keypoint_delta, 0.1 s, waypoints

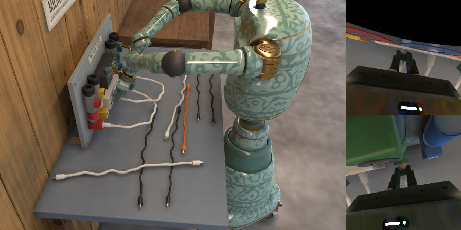R -223 903 1406, -42 91 3, 8 0 100, 17. L -238 903 1218, -41 91 4, 9 -1 100, 17. Base. Camera 983, 1 64 77, 100 -1 0

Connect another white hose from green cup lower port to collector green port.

R504500499494498489495497509 L500499499501499511499500492 B500500500
